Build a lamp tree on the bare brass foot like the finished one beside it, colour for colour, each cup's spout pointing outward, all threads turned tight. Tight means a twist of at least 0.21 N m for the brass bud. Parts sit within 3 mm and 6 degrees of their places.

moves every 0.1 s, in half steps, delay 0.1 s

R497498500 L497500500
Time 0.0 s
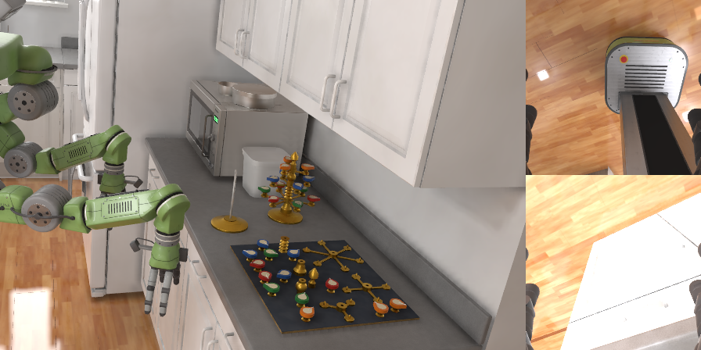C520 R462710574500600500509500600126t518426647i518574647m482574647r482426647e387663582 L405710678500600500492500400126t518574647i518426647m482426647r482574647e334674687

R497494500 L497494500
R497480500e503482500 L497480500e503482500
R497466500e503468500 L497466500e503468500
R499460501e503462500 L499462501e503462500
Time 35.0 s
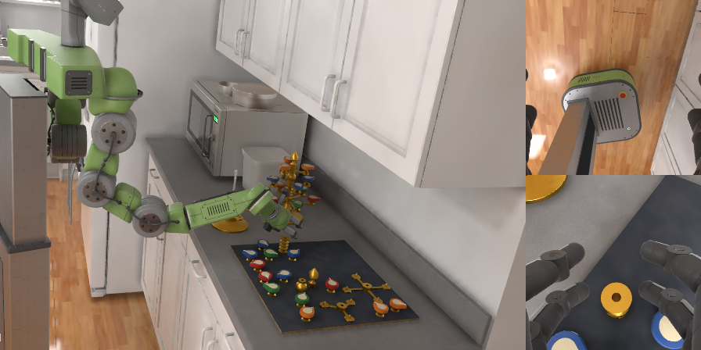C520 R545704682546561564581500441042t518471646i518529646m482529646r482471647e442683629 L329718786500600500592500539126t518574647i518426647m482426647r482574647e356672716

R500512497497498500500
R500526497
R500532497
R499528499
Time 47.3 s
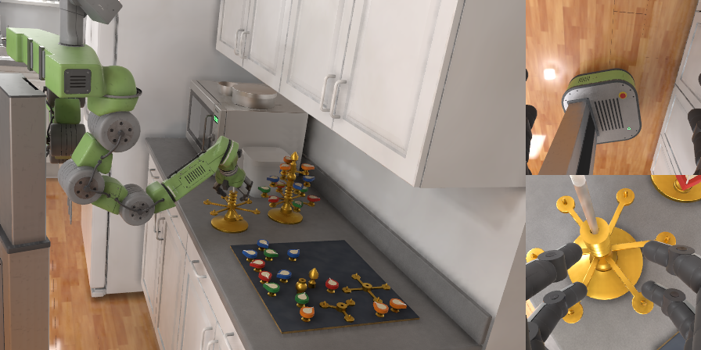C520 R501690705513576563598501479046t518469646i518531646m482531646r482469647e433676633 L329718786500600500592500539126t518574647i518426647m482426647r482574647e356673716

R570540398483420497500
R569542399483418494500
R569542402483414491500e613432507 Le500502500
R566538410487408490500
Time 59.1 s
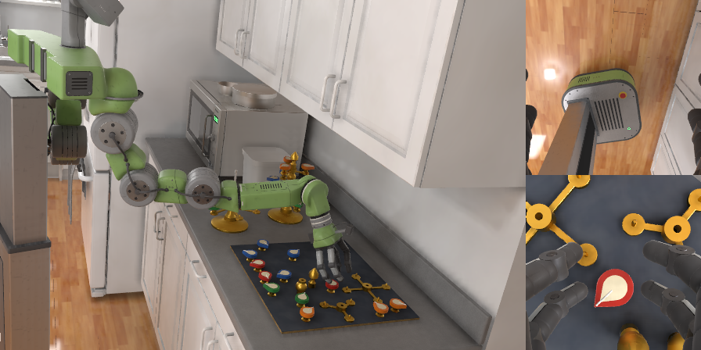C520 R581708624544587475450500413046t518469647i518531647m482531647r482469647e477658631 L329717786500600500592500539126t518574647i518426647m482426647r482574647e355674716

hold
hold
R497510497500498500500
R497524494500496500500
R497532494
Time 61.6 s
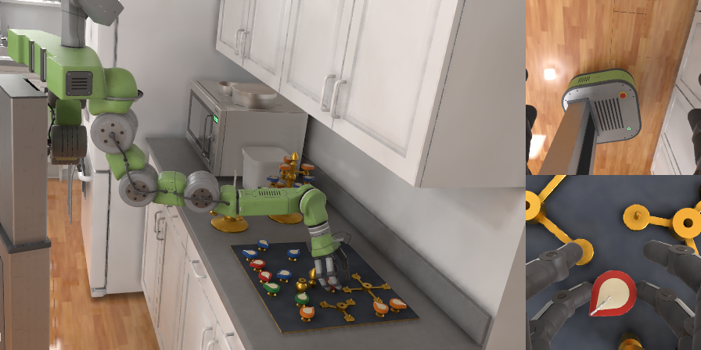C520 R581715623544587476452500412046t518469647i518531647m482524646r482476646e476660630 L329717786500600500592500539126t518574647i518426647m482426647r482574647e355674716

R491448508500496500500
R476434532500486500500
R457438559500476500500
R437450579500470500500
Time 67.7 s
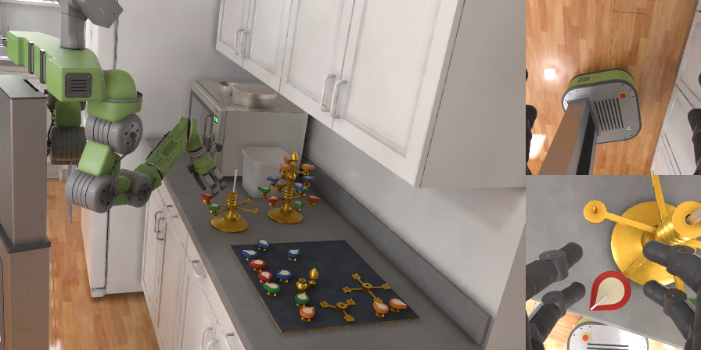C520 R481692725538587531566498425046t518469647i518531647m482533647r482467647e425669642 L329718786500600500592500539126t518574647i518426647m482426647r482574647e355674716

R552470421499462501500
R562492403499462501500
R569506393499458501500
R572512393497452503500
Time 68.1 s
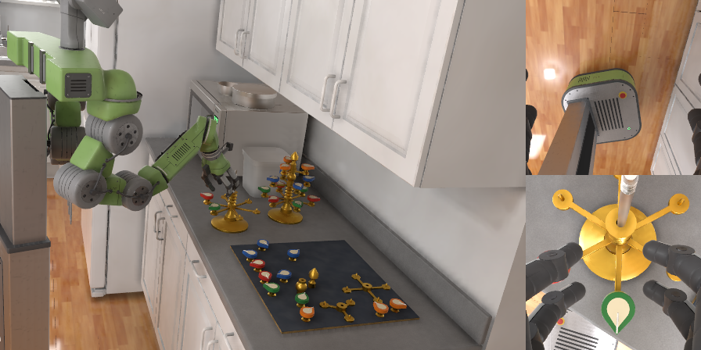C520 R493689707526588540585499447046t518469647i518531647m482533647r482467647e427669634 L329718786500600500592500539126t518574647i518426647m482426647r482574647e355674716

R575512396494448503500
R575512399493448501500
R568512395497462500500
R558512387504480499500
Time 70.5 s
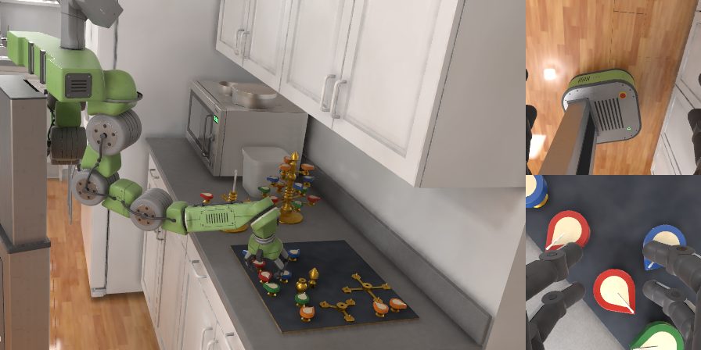C520 R530714630517586547594500465046t518469647i518531647m482533647r482467647e445672617 L329717786500600500592500539126t518574647i518426647m482426647r482574647e355674716

hold
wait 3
R497500500
hold
R497498500
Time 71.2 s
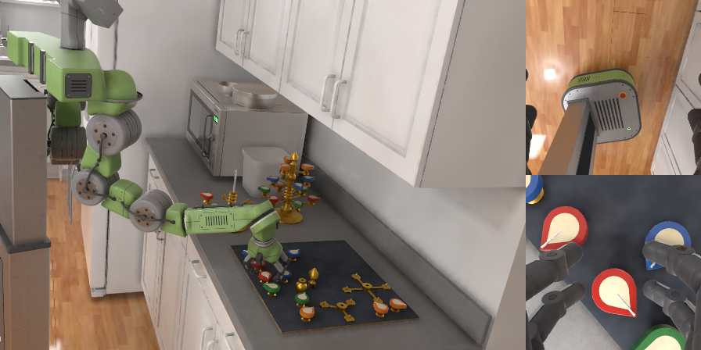C520 R530715630517586547594500465046t518469647i518531647m482533647r482467647e445673617 L329717786500600500592500539126t518574647i518426647m482426647r482574647e355674716

hold
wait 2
Rm500489500r500510501
Rm500482496r500518496
Rm500482495r500518495
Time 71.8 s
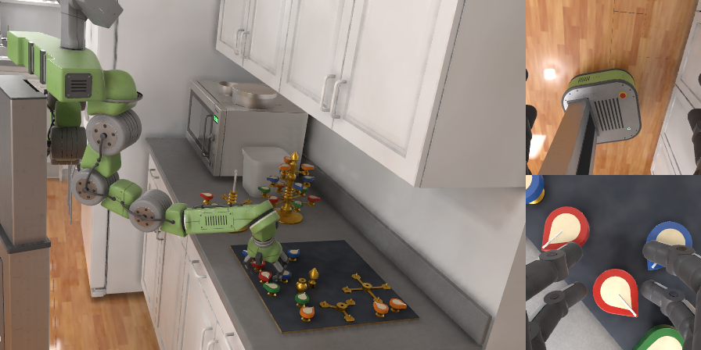C520 R530715630517586547594500465046t518469647i518531647m482525647r482475647e445673617 L329717786500600500592500539126t518574647i518426647m482426647r482574647e355674716

Rm500482494r500518494
Rr500517494
Rm500483494
Rr500517494
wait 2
R497474503
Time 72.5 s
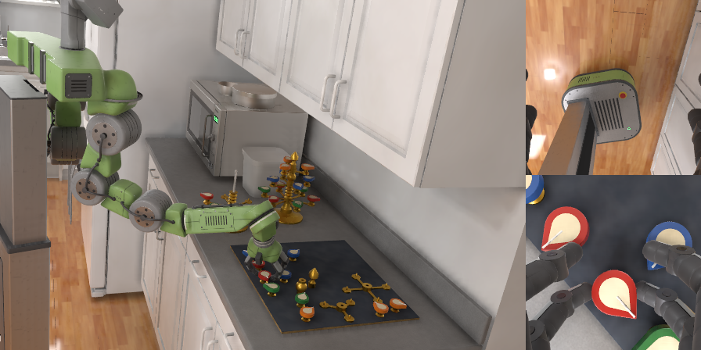C520 R530715630517586547594500465046t518469647i518531647m482524646r482476646e445673617 L329717786500600500592500539126t518574647i518426647m482426647r482574647e355674716

R496446510
R488424531e498478510
R480420559e494488517
R471428587499498501500
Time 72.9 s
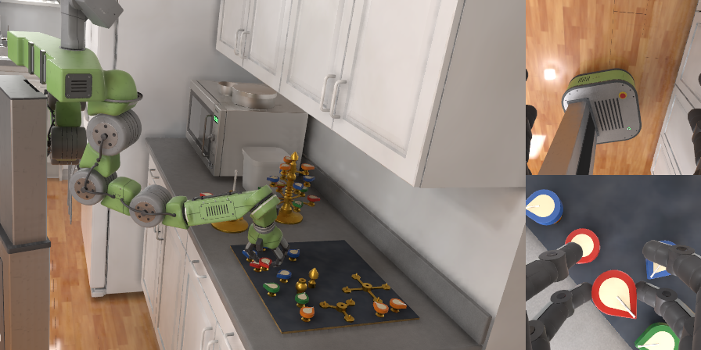C520 R528702636518586547594500465046t518469647i518531647m482524646r482476646e444670619 L329717786500600500592500539126t518574647i518426647m482426647r482574647e356674716

R465442607
R461458617
R461468620
R461476620503498500500
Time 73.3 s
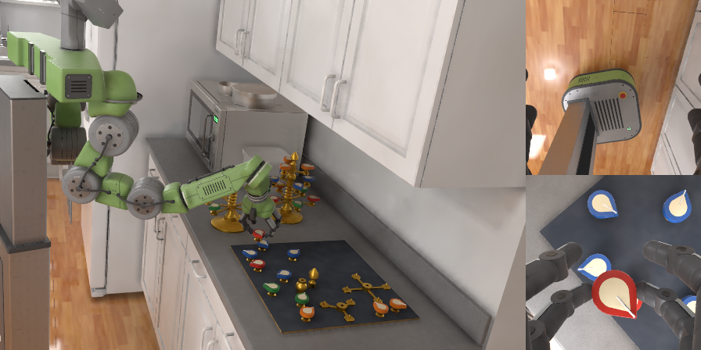C520 R520692660517587546594500466046t518469647i518531647m482524646r482476646e439667626 L329718786500600500592500539126t518574647i518426647m482426647r482574647e356674716

R459480621
R459484621
R461490620
R463496614
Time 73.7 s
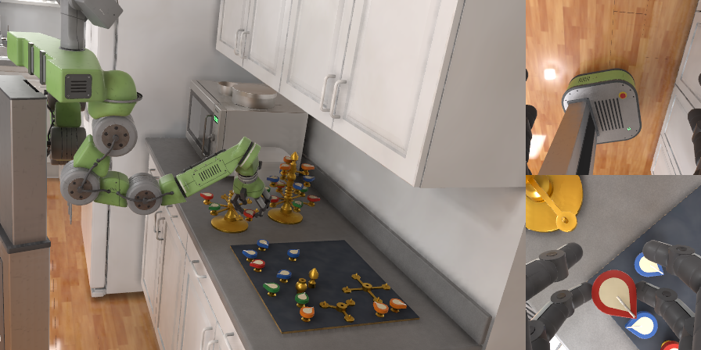C520 R512689686517587546594500466046t518469647i518531647m482524646r482476646e436667632 L329718786500600500592500539126t518574647i518426647m482426647r482574647e356674716

R465506604
R474518576500498500500
R484526546
R493518518
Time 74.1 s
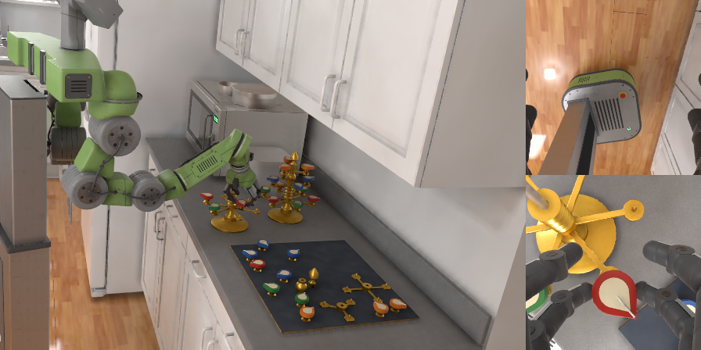C520 R507692703517587546594500467046t518469647i518531647m482524646r482476646e437668637 L329718786500600500592500539126t518574647i518426647m482426647r482574647e356674716

R497508503
hold
Re515548510
Re515548510
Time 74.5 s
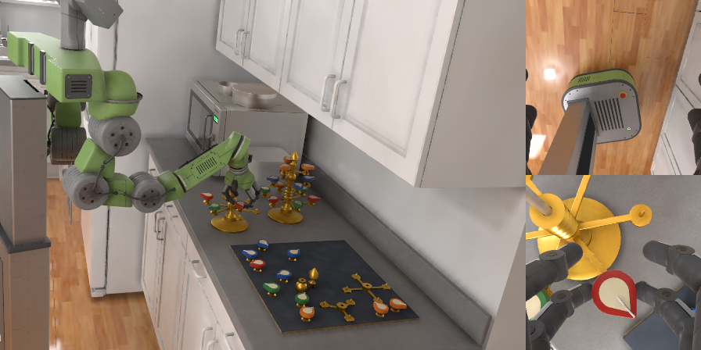C520 R507694704517587547594500467046t518469647i518531647m482524646r482476646e436668637 L329718786500600500592500539126t518574647i518426647m482426647r482574647e355674716

Re515548510
Re515548510
Re515548510
Re515548510
Re515548510
Re515548510
R500498497
R500504497
R501512496501500501500
R501520496e503516500 Le500498500
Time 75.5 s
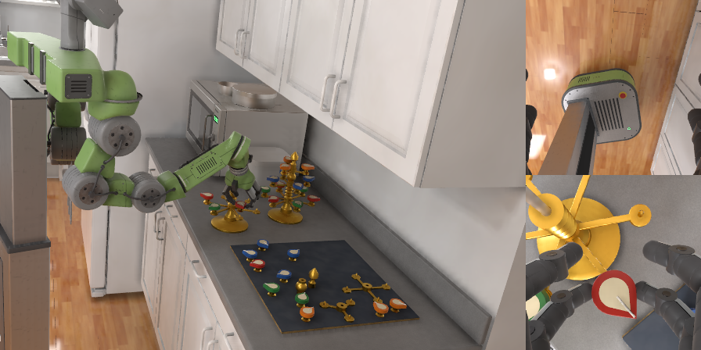C520 R507694704516587547594500467046t518469647i518531647m482524646r482476646e436669636 L329718786500600500592500539126t518574647i518426647m482426647r482574647e355674716

R500522497
R499520499
R499514499
R499510499
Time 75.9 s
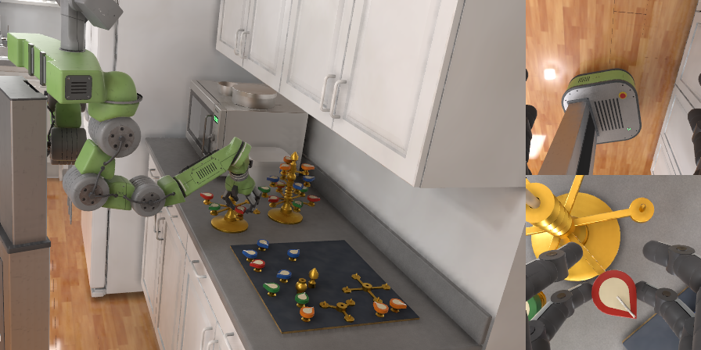C520 R507699704516587547594501467046t518469647i518531647m482524646r482476646e436672636 L329718786500600500592500539126t518574647i518426647m482426647r482574647e356674716

hold
hold
hold
Rm500512500r500488500
hold
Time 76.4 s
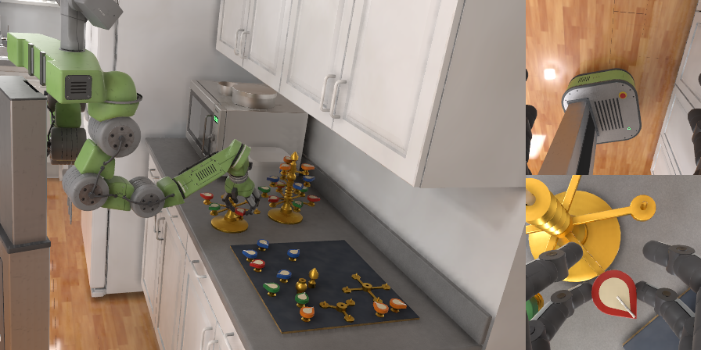C520 R507700704516587547594501467046t518469647i518531647m482524646r482476646e436672636 L329718786500600500592500539126t518574647i518426647m482426647r482574647e356674716

Rm500513500r500487500
Rm500507500r500493500
Rm500500501r500500501
Rm500497501r500503501
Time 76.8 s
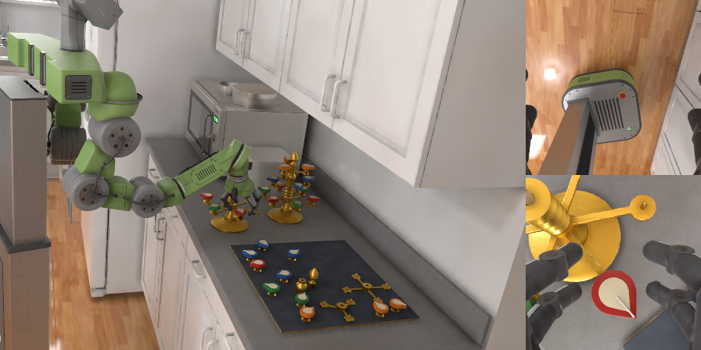C520 R507700704516587547594501467046t518469647i518531647m482537646r482463646e436672636 L329718786500600500592500539126t518574647i518426647m482426647r482574647e356674716

hold
hold
Rm500499500r500501500
Rm500499500r500501500
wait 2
R500476494m500498500r500502500
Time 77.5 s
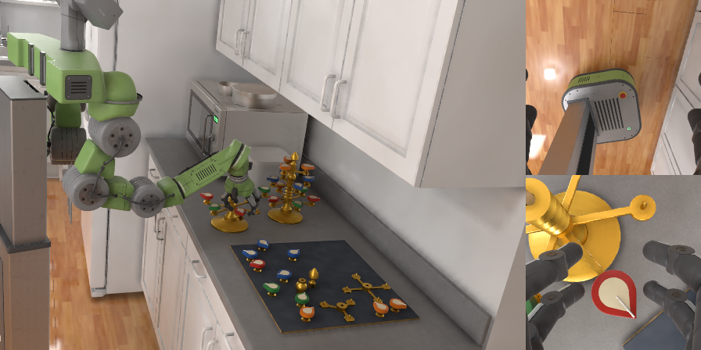C520 R507700704516587547594501467046t518469647i518531647m482533646r482467647e436672636 L329718786500600500592500539126t518574647i518426647m482426647r482574647e356674716

R503454486499498501500
R512454458494488503500
R519472428487478504500
R529490398483468503500
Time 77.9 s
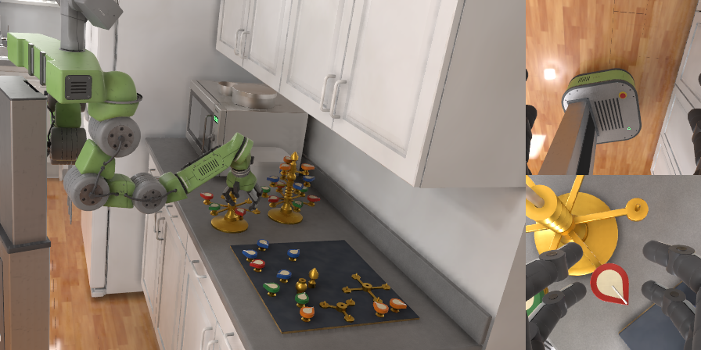C520 R509693698512588545596501472046t518469647i518531647m482532646r482468647e440666636 L329718786500600500592500539126t518574647i518426647m482426647r482574647e356674716

R532506384480464503500
R535516376480462503500
R535522376479462501500
R534524377477462500500
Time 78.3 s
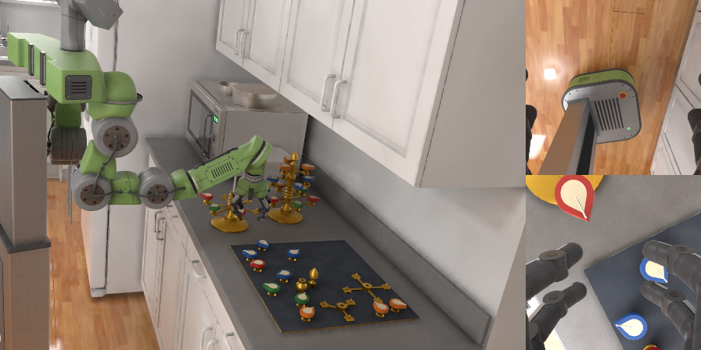C520 R516694674500594535600501498046t518469647i518531647m482531646r482469647e447661632 L329718786500600500592500539126t518574647i518426647m482426647r482574647e355674716

R532526379477462497500
R531526380479462496500
R532526379477462494500
R532526379479462493500
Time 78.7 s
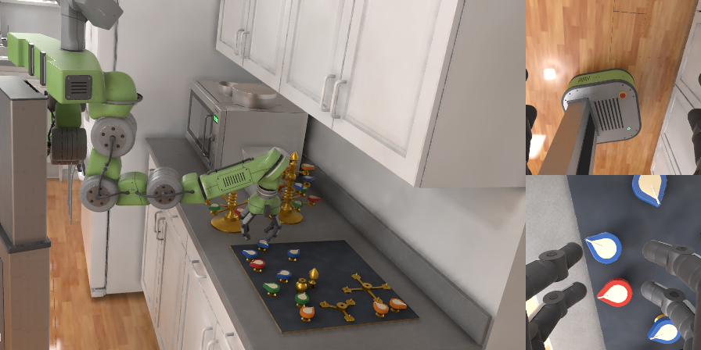C520 R521699652495597522598500522046t518469647i518531647m482531646r482469647e452660628 L329718786500600500592500539126t518574647i518426647m482426647r482574647e355674716

R532526382479462493500
R529526387480464491500e517516478
R525526397482468490500
R519528422486476491500e503516483
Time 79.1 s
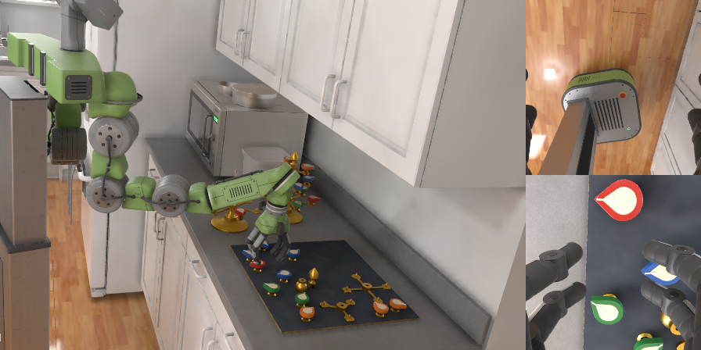C520 R529706624496600506587501549046t518469647i518531647m482531646r482469647e457664622 L329717786500600500592500539126t518574647i518426647m482426647r482574647e356674716

R513528448490484493500e500516489
R506520475
R500508492497498497500
hold
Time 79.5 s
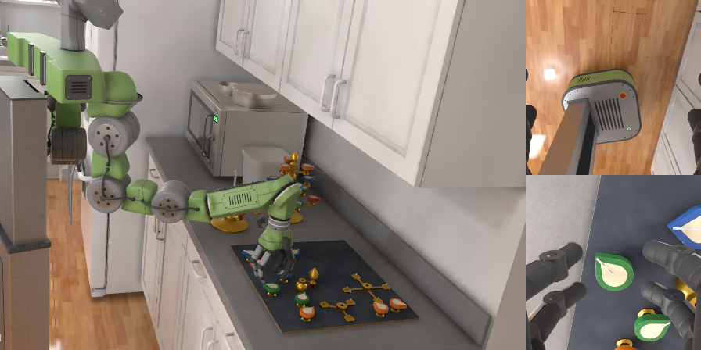C520 R532710615499600500582500558046t518469647i518531647m482531646r482469647e458666621 L329717786500600500592500539126t518574647i518426647m482426647r482574647e356674716

hold
hold
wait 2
R499498501
hold
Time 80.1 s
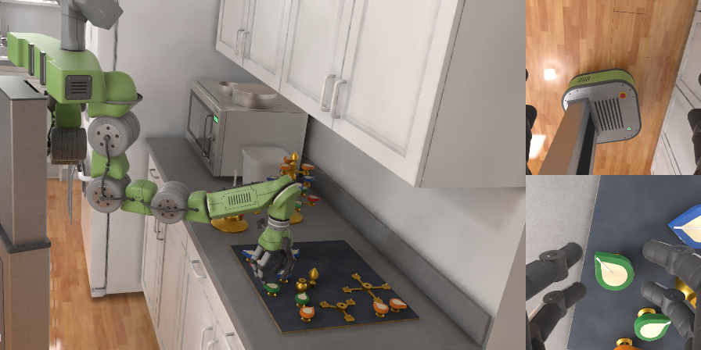C520 R531710615500600500582500558046t518469647i518531647m482531646r482469647e457667621 L329717786500600500592500539126t518574647i518426647m482426647r482574647e356674716

R497498500
hold
hold
R499514499500498500500
R499528499501496499500
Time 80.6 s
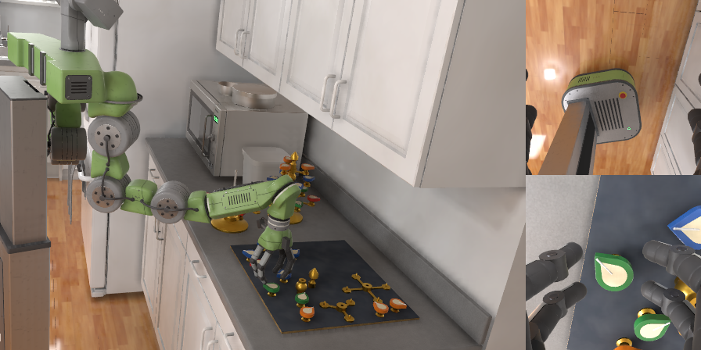C520 R531710615500600500582500558046t518469647i518531647m482531646r482469647e457667621 L329717786500600500592500539126t518574647i518426647m482426647r482574647e356674716

R497534500
R497530497
R499518499
hold
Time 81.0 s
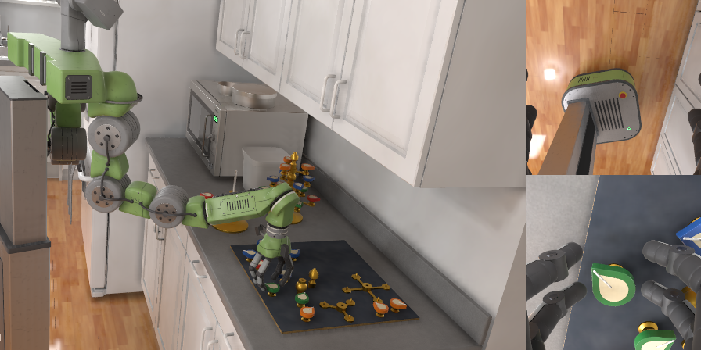C520 R531717615500600500581500559046t518469647i518531647m482531646r482469647e456671621 L329717786500600500592500539126t518574647i518426647m482426647r482574647e356674716

hold
hold
Rm500490501r500510501
Rm500482496r500518496
Rm500482495r500518495
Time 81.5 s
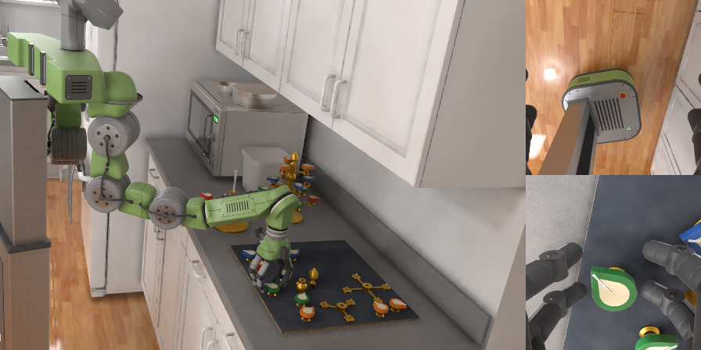C520 R531718615500600500581500559046t518469647i518531647m482527647r482473647e456671621 L329717786500600500592500539126t518574647i518426647m482426647r482574647e356674716

Rm500482494r500518494
hold
Rm500483494r500517494
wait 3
R497474503500496500500
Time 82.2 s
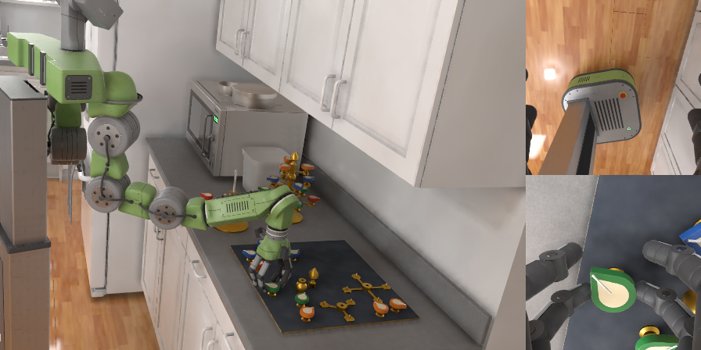C520 R531718615500600500581500559046t518469647i518531647m482524646r482476646e456671621 L329717786500600500592500539126t518574647i518426647m482426647r482574647e356674716

R497448511500488500500
R497438540500462500500
R494444571500436500500
R490460596499412501500e498470535
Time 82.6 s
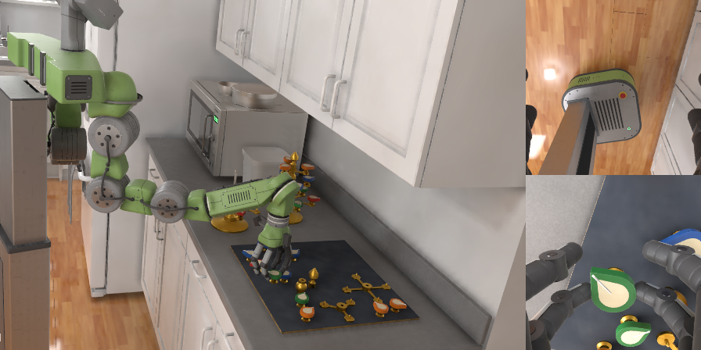C520 R531708621500600500568500573046t518469647i518531647m482524646r482476646e457667622 L329717785500600500592500539126t518574647i518426647m482426647r482574647e356674716

R490478607499400501500e500482540
R490488613500396500500e500488540 Le500500500
R490492613500396500500e501490541 Le500506500
R490488613501394501500e507488544
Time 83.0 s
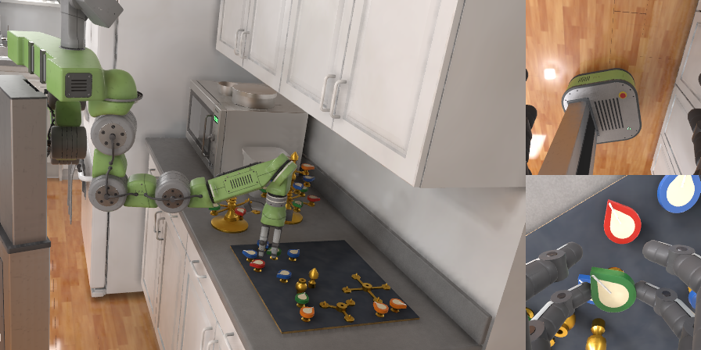C520 R529703646500600499494501600046t518469647i518531647m482524646r482476646e457662632 L329717786500600500592500539126t518574647i518426647m482426647r482574647e356674716

R489488614501394501500e509486544 Le500504500
R490488616503394500500e514490548
R489488617501394499500e515488552
R489488617500394500500e516488554
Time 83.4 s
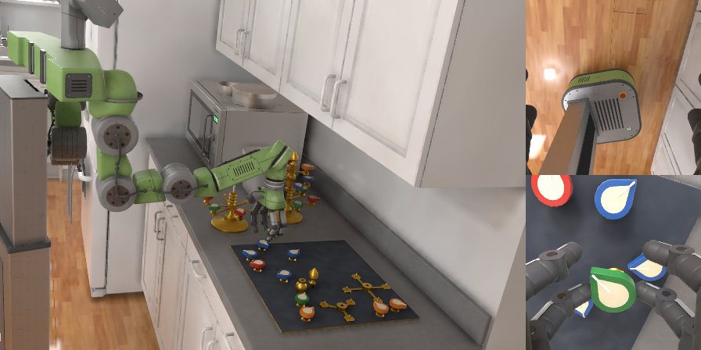C520 R528701671500600499426500568046t518469647i518531647m482524646r482476646e459660642 L329718786500600500592500539126t518574647i518426647m482426647r482574647e355674716

R489488614500394500500
R487490613501394501500
R489488612503396500500e516484560
R488486607503398500500e516484560 Le500498500
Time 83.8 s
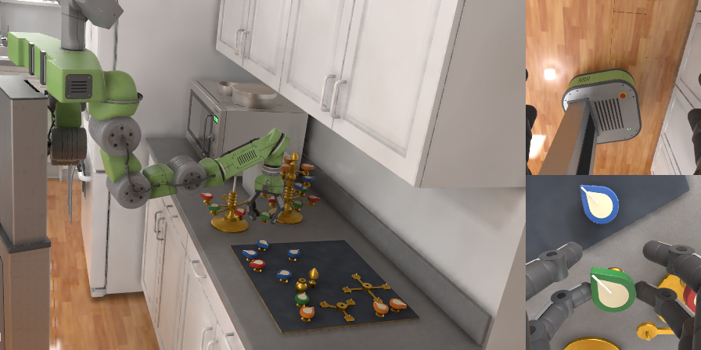C520 R526699695500600499400499498046t518469647i518531647m482524646r482476646e463657655 L329718786500600500592500539126t518574647i518426647m482426647r482574647e355674716

R488484599503400500500
R488484579503412500500
R490482555501430499500
R493488527501460499500
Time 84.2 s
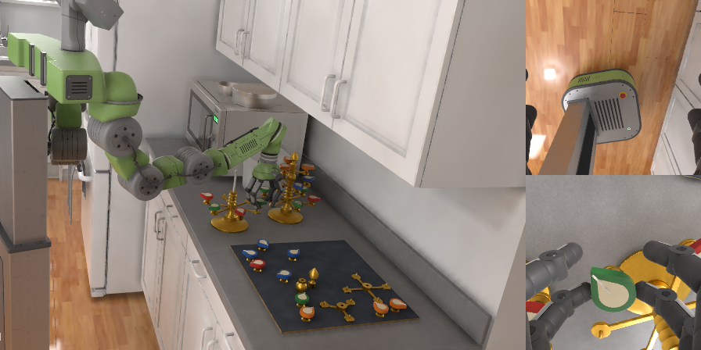C520 R523696713500600499421499439046t518469647i518531647m482524646r482476646e466654666 L329718786500600500592500539126t518574647i518426647m482426647r482574647e355674716

hold
hold
hold
hold
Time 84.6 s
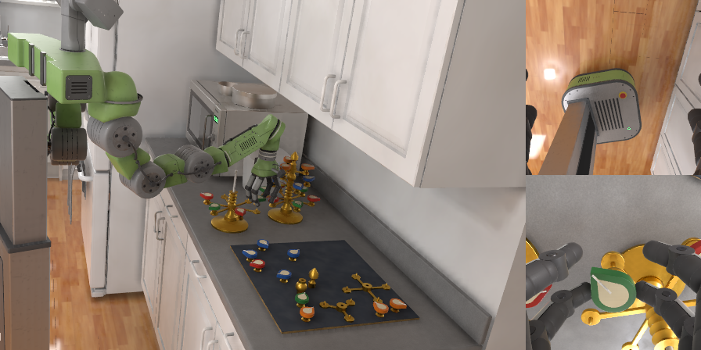C520 R523696714500600499425500434046t518469647i518531647m482524646r482476646e466654666 L329718786500600500592500539126t518574647i518426647m482426647r482574647e355674716

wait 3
R499498496
hold
hold
R500500497
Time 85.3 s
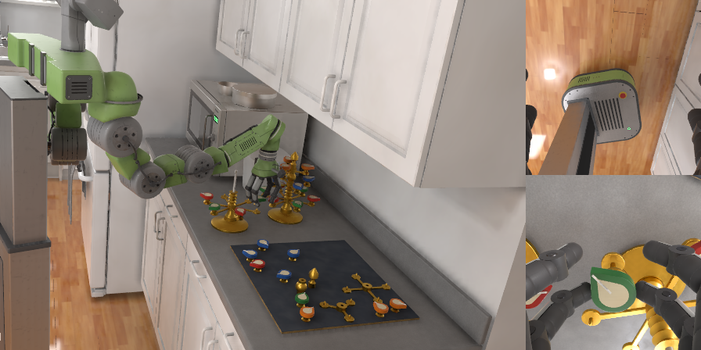C520 R523696714500600500424500434046t518469647i518531647m482524646r482476646e466654666 L329718786500600500592500539126t518574647i518426647m482426647r482574647e355674716

R500504497500498500500
R503512497499494499500
R503518497
R500522497
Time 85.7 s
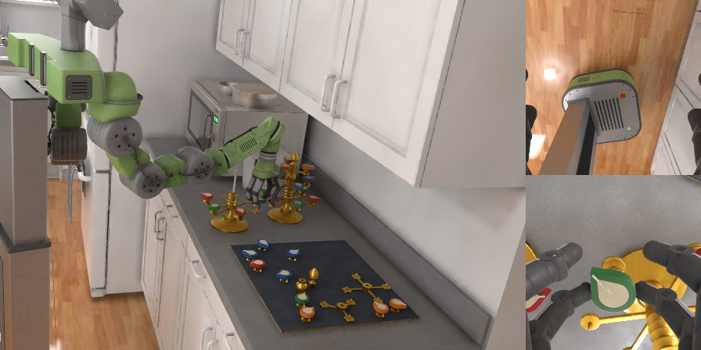C520 R524698714500600499426499433046t518469647i518531647m482524646r482476646e466655666 L329718786500600500592500539126t518574647i518426647m482426647r482574647e355674716

R499520499500498500500
R499516499
R497510497500500500500
R499504496
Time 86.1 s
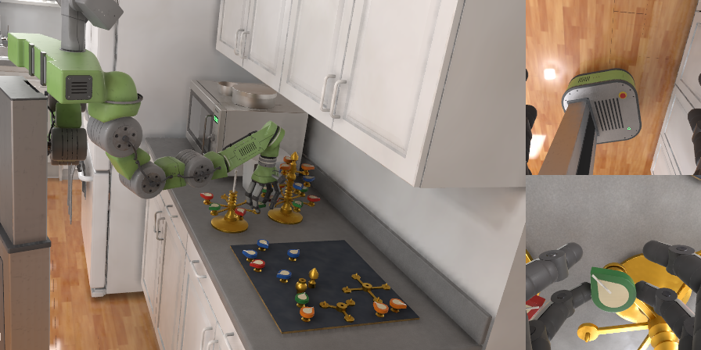C520 R524702714500600498427499432046t518469647i518531647m482524646r482476646e466658666 L329718786500600500592500539126t518574647i518426647m482426647r482574647e355674716

hold
hold
hold
Rm500512500r500488500
hold
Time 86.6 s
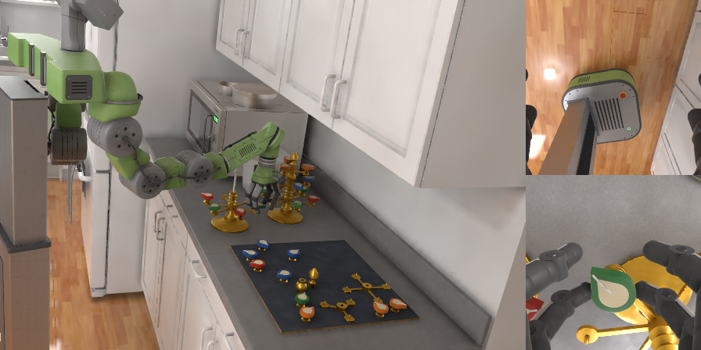C520 R524702714500600498427499432046t518469647i518531647m482525646r482475646e466658666 L329718786500600500592500539126t518574647i518426647m482426647r482574647e355674716

Rm500513500r500487500
Rm500507500r500493500
Rm500500501r500500501
Rm500497501r500503501
